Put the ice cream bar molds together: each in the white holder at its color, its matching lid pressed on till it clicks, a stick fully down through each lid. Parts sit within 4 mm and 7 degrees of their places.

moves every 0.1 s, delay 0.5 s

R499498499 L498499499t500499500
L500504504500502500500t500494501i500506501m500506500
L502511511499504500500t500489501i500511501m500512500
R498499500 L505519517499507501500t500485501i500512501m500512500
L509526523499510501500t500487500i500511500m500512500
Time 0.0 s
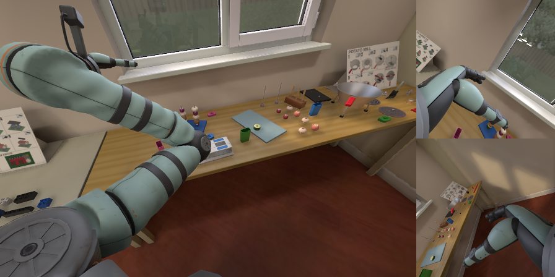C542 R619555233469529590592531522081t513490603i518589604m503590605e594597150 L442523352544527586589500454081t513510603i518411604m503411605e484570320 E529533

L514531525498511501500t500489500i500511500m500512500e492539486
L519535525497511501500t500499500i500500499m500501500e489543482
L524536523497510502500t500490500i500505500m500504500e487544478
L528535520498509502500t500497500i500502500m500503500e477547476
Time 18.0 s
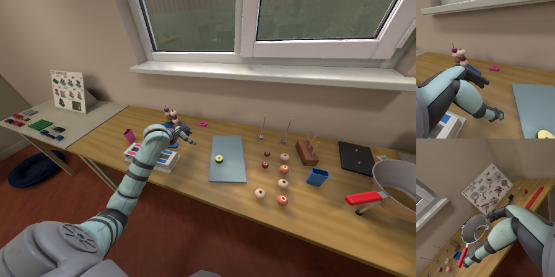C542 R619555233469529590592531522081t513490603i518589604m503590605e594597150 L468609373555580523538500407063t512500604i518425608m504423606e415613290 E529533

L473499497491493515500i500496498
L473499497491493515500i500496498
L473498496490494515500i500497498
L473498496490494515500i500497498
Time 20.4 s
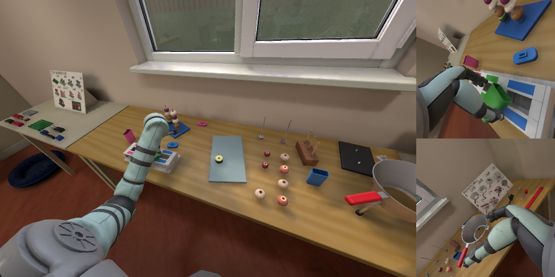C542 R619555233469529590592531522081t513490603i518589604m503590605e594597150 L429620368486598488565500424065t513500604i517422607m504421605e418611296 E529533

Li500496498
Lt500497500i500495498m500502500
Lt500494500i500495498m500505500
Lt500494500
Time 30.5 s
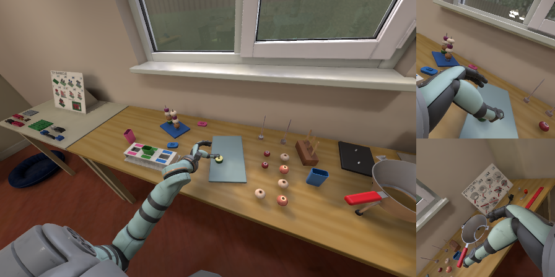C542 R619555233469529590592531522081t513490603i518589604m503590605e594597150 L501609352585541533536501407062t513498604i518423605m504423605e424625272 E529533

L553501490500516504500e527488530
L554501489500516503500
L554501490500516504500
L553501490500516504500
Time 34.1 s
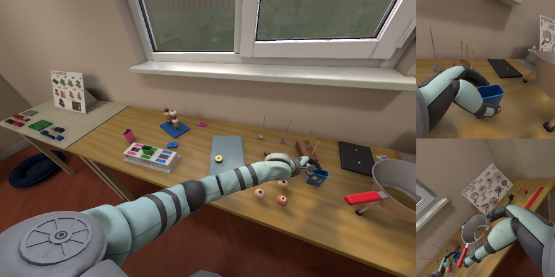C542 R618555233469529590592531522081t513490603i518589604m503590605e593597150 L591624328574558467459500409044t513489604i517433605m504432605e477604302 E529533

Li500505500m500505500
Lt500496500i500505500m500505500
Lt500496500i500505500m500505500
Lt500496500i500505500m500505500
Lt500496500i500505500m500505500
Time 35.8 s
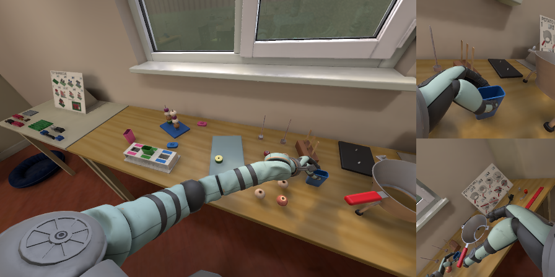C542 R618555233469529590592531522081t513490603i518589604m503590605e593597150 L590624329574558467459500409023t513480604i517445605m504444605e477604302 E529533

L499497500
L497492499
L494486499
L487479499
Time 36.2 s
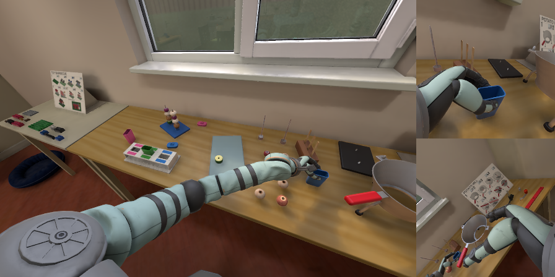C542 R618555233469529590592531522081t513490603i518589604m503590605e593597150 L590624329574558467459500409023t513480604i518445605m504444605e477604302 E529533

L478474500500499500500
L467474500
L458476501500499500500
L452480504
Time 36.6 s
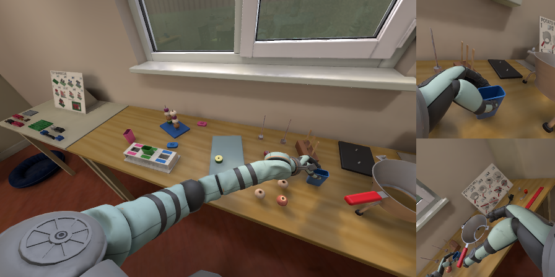C542 R618555233469529590592532522081t513490603i518589604m503590605e593597150 L590623328574558467459500409023t513480604i518445605m504444605e476604303 E529533

L450483506500499500500e456501509
L448488508
L447491510
L447494511
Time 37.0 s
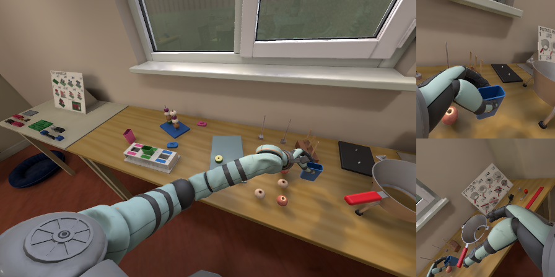C542 R618555233469529590592532522081t513490603i518589604m503590605e593597150 L579613329574558468460500408023t513480604i518445605m504444605e468606305 E529533

L447497513
L447498514t502486497
L447499515
L447499515
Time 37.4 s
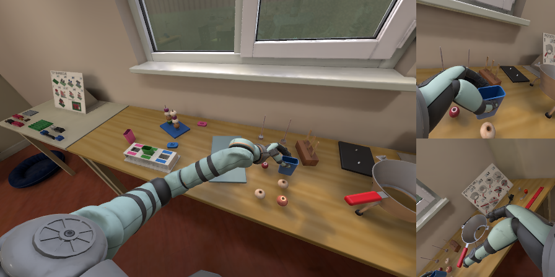C542 R619555233469529590592531522081t513490603i518589604m503590605e593597150 L555606333575559469462500408023t513480604i518445605m504444605e444607309 E529533

L447499515
L447499515
L448499515
L448499514
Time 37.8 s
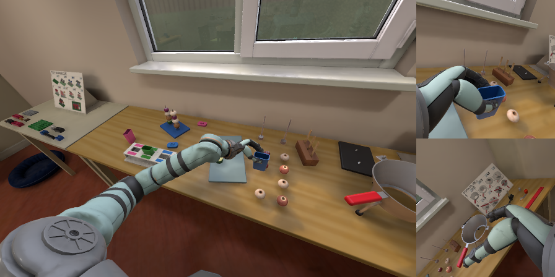C542 R619555233469529590592531522081t513490603i518589604m503590605e594597150 L532606339575559469461500408023t513480604i518445605m504445605e423602308 E529533

L448498514500499500500
L448497514e471480482
L448497513e477489480
L448497513
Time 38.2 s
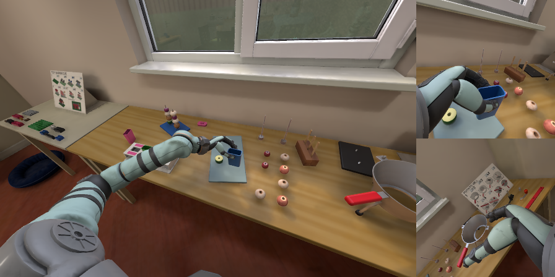C542 R619555233469529590592531522081t513490603i518589604m503590605e594597150 L512606345575559469461500408023t513480604i518445605m504445605e407594305 E529533

L448497513500499500500
L448499512
L448500512
L449502512
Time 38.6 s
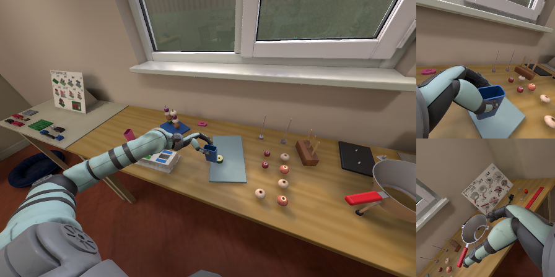C542 R619555233469529590592531522081t513490603i518589604m503590605e594597150 L490605351575558470462500407023t513480604i518445605m504445605e391583298 E529533

L449504513500499500500
L452505513
L457507511
L466507508
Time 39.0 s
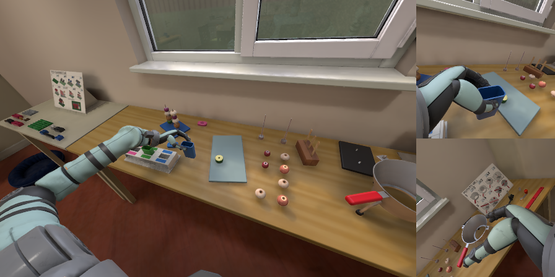C542 R619554233469529590592531522081t513490603i518589604m503590605e594597150 L464604358576558470463501407023t513480604i518445605m504445605e383581288 E529533

L476505506
L487503503
hold
hold
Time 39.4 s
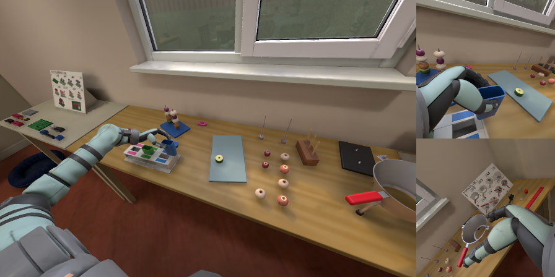C542 R619554233469529590592531522081t513490603i518589604m503590605e594597150 L443607364576558471464501407023t513480604i518445605m504445605e383583285 E529533

hold
hold
L500499499
L501499499
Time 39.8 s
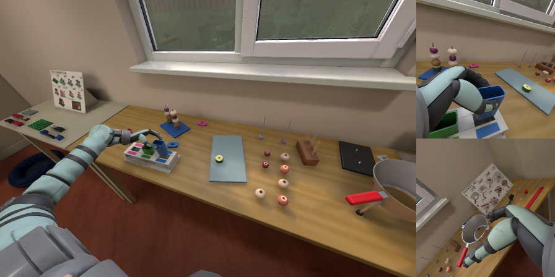C542 R619554233469529590592531522081t513490603i518589604m503590605e594597150 L437608366576558471464501407023t513480604i518445605m504445605e383583286 E529533

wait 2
L500502499499499501500
L500505500
L500509500499499502500
L500513500
L500515499
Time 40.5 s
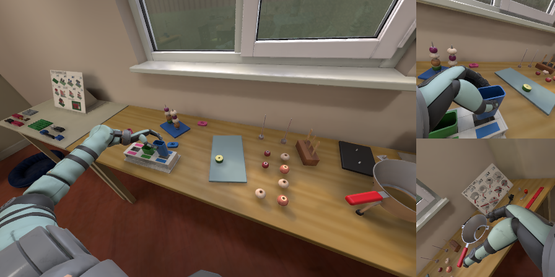C542 R619554233469529590592531522081t513490603i518589604m503590605e594597150 L437609366576558471464500407023t513480604i518445605m504445605e383584286 E529533

L500516499
L500515499
L500513499
L500509499
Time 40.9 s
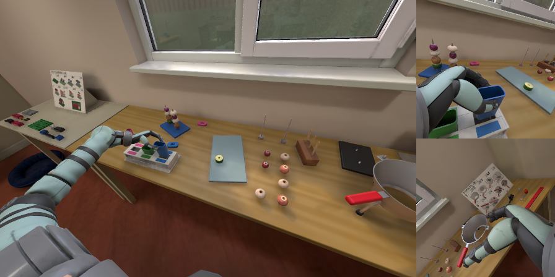C542 R619555233469529590592531522081t513490603i518589604m503590605e594597150 L437612367575560471465498406023t513480604i518445605m504445605e384585286 E529533

L499506499
hold
L500500499
hold
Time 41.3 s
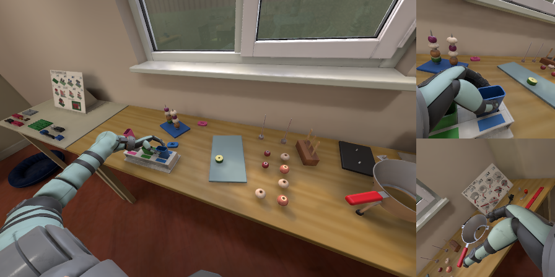C542 R619554233469529590592531522081t513490603i518589604m503590605e594597150 L437620367575560471465498406023t513480604i518445605m504445605e386589286 E529533

hold
L500498499t501489498i499506499m500504499
Lt500496500i500502500m500501500
L500497499t500501500i500499500m500499500
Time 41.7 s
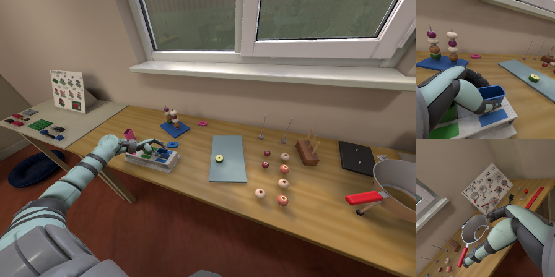C542 R619555233469529590592531522081t513490603i518589604m503590605e594597150 L437622367575560471465498406023t513480604i518445605m504445605e387590286 E529533

Lt500501500m500499500
Lt500502500i500498500m500498500
L500498499t500502500i500498500m500497500
Lt500505500i500493500m500493500
Li500493500m500493500
Lt500502500
Lt500498500i499500500m500500499
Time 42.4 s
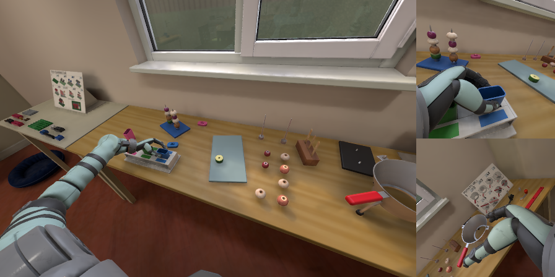C542 R619554233469529590592531522081t513490603i518589604m503590605e594597150 L437622367575560471465498406026t513482605i518444605m504443606e387590286 E529533

L499494500t500503500i500496500m500496500
L497488500t500505500i500494500m500494500
L496483502501499501500
L496480505501498503500
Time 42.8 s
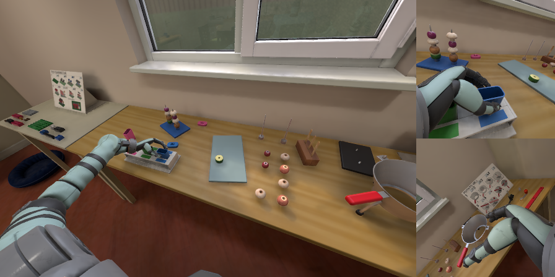C542 R619554233469529590592531522081t513490603i518589604m503590605e594597150 L437622367575560471465498406037t513486605i518437605m504436606e387590286 E529533

L497480509502498506500
L498482513504497510500t500501500
L500486517504496513500
L501491519504495514500
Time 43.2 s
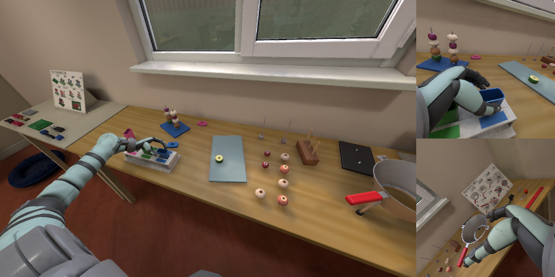C542 R619554233469529590592531522081t513490603i518589604m503590605e594597150 L436620367575560471465498406042t513488605i518433605m504433606e386589286 E529533

L501496520505494515500
L501498520505494516500
L501501519504494517500
L501505518504494517500
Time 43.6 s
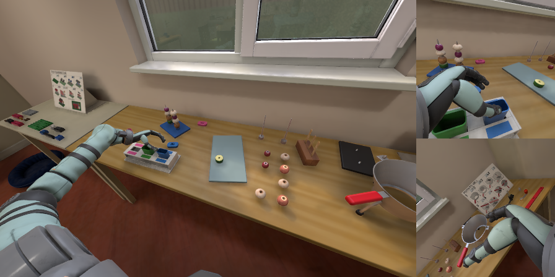C542 R619554233469529590592531522081t513490603i518589604m503590605e594597150 L435613371570567476469498405048t513491605i518430605m504430606e384582288 E529533

L500509517504494516500
L500513517504495516500
L500515515503495516500
L500515513502495514500
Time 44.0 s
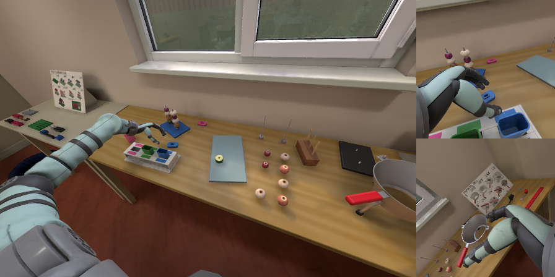C542 R619554233469529590592531522081t513490603i518589604m503590605e594597150 L435611381554583486477498403049t513491605i518430605m504430606e385574294 E529533

L499513511502496512500
L499510508502497509500
L500506504501498506500
hold
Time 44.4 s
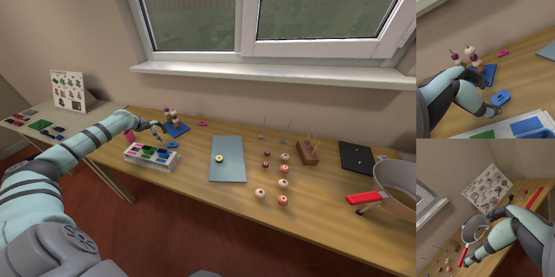C542 R619554233469529590592531522081t513490603i518589604m503590605e594597150 L435617390530595495486499401049t513491605i518430605m504430606e390569302 E529533

L500499499
hold
hold
L502502499
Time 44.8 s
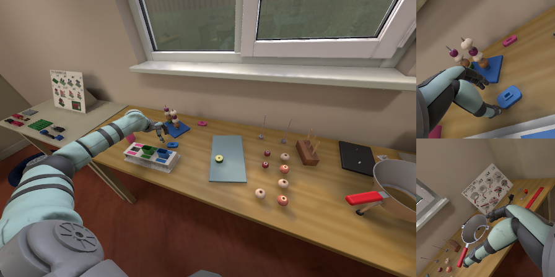C542 R619554233469529590592531522081t513490603i518589604m503590605e594597149 L434623394516599498492500400049t513491605i518430605m504430606e393571305 E529533

L505509498
L508514498
L509516498
L509516498
L507514498
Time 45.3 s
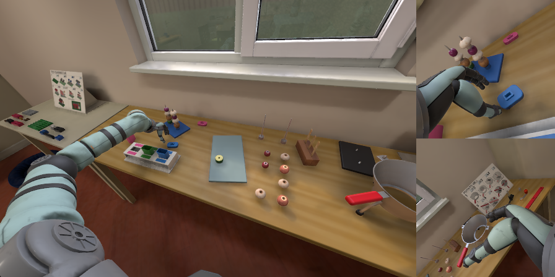C542 R619554233469529590592531522081t513490603i518589604m503590605e594597149 L434624395514599499493500400049t513491605i518430605m504430606e394572306 E529533

L506511498
L505508499
L503505499
L501501499
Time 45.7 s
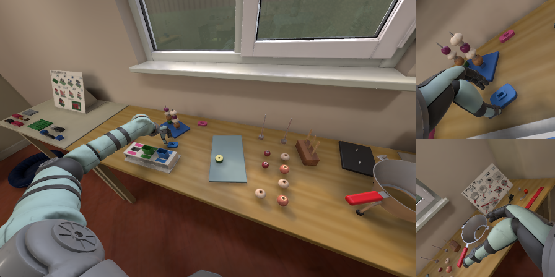C542 R619554233469529590592531522081t513490603i518589604m503590605e594597149 L437630395514599499493500400049t513491605i518430605m504430606e396576306 E529533

L500499499
hold
Lm500501500
Lt500495500i500505500m500505500
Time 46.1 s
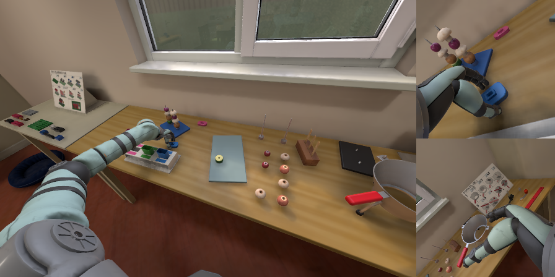C542 R619554233469529590592531522081t513490603i518589604m503590605e594597149 L440636394514599499493500400049t513491605i518430605m504430606e398580307 E529533

hold
Lt500495500i500505500m500505500
Lt500496500i500505500m500506500
Lt500496500i500505500m500506500
Lt500496500i500505500m500506500
Lt500501500i500505500m500503500
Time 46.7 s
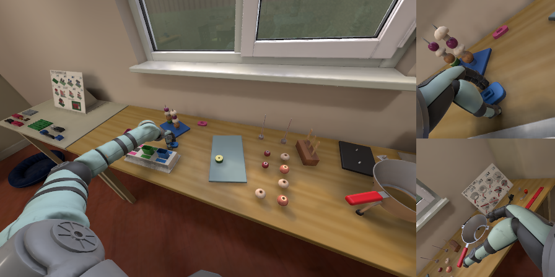C542 R619554233469529590592531522081t513490603i518589604m503590605e594597149 L440636394514599499493500400047t513491605i518431605m504431606e398580307 E529533

Lt500495499m500502499
Lt501483497i499509498m500505498
Lt502473492i499514495m500508497
Lt502472492i499516495m500509497
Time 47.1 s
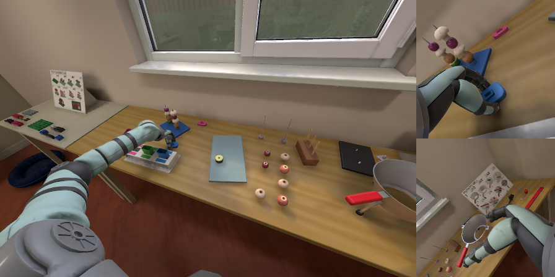C542 R619554233469529590592531522081t513490603i518589604m503590605e594597149 L440636394514599499493500400035t513485605i518438605m504438606e398580307 E529533

Lt502472491i500518494m500511496
hold
hold
hold
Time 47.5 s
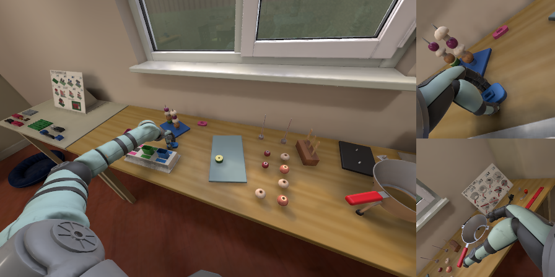C542 R619554233469529590592531522081t513490603i518589604m503590605e594597149 L440636394514599499493500400032t513485605i518441606m504440605e398580307 E529533

hold
L501494500
L502488501501499500500
L506481504501497503500
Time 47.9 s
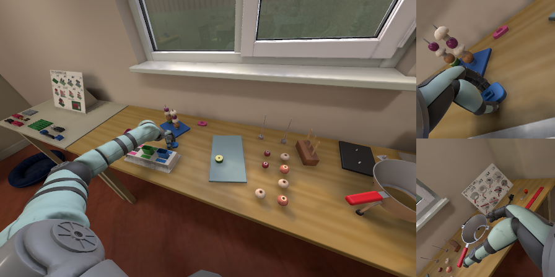C542 R619554233469529590592531522081t513490603i518589604m503590605e594597149 L440636394514599499493500400030t513483604i518441605m503440605e398580307 E529533

L511477508501496506500
L518473511501494507500
L524469513500491509500
L526464509496491508500
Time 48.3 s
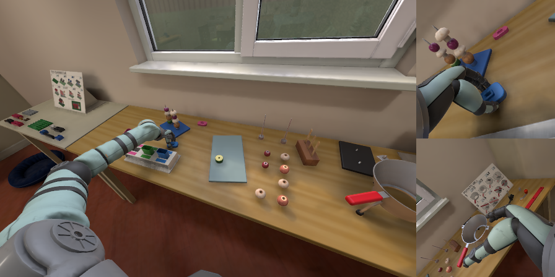C542 R619554233469529590592531522081t513490603i518589604m503590605e594597149 L441635394514599499493500400030t513483604i519441605m503440605e398580307 E529533

L525460503493491504500
L518460493491493500500
L510463483489497496500
L499470476488501493500
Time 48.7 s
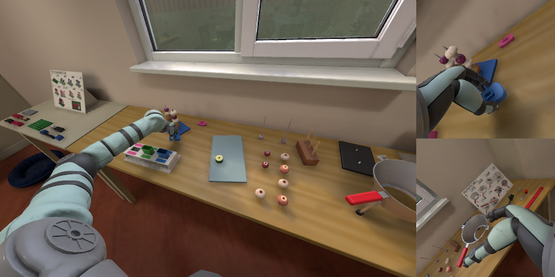C542 R619554233469529590592531522081t513490603i518589604m503590605e594597149 L446625399505600501501501400030t513483604i519441605m503440605e402577311 E529533

L489478470489505490500
L480488467492510489500
L474497467495513490500
L471504468498515492500
